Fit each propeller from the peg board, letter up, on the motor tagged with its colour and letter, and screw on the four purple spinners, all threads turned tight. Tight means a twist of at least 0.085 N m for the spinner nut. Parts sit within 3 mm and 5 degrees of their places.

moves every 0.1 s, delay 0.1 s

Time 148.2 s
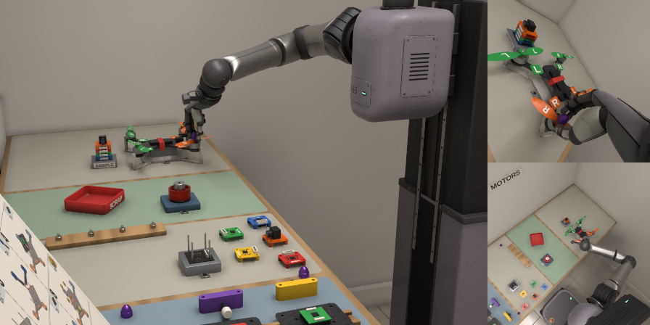C518 R469615654500600500447500585018t511524604i520555605m505554605r492535549e542559679

Rm500501500
R501500499r500500503
Rr500500502
hold
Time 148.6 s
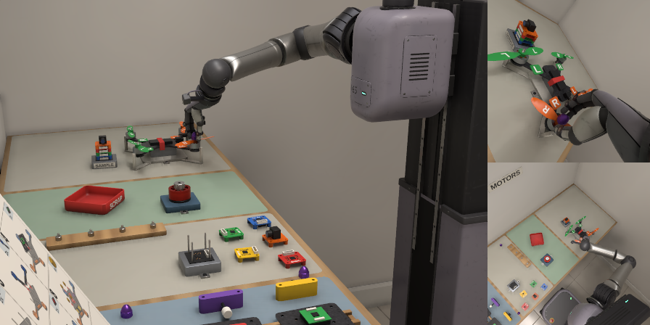C518 R469616654500600500447500585019t512523604i520555605m505555605r492534554e542559679

Rt500503500i500496500m500497500r500500501
R500500499t500504500i500495500m500496500
Ri500495500
R500500498t500503501i499500500m500496501
Rt500498500m500498500
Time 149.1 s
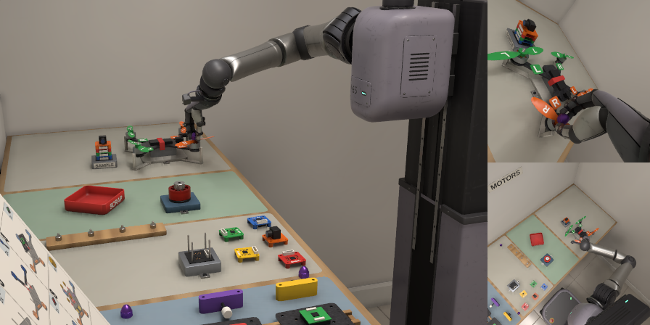C518 R469616654500600500447500585013t512526605i520553606m505551606r492534555e542559679

Rt501509497i499493498m500497498r500500499
R500500497500503500500t502518493i499488496m500492495r500500498
R500500497500520500500t503526489i498484494m499488494r500500497
R500499498500539500500t503524489e447442483
R499499499500558500500t503522490r500500498
